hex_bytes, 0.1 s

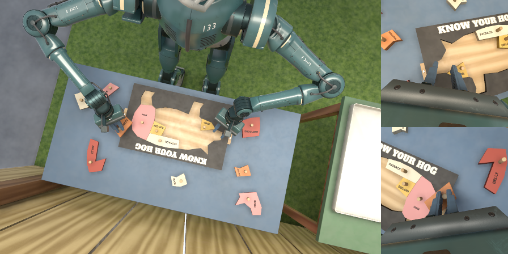R -297 1153 83, 20 87 -45, -91 0 -42, 12. L 130 1152 65, -32 86 -40, -78 1 63, 31. Base. Camera 1245, 1 100 8, 100 -1 0

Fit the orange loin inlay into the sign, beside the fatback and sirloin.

8287848167A7809893F0E7DF7BC7EE87A7ED732B77800800800
